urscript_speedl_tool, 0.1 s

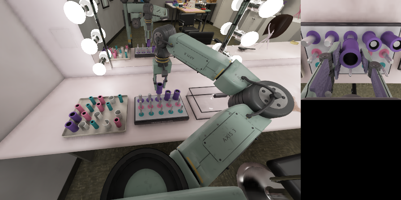R 54 373 438, 0 100 0, 99 0 10, 36. Base. Head -6 49. Camera 534, 0 75 66, 100 0 0

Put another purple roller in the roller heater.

speedl(in_tool([-0.001, 0.002, 0.022, 0.00, 0.00, 0.00]), a=5)
rq_move(186)
set_base([0.000, 0.000, 0.00])
set_head([0.00, 0.00])
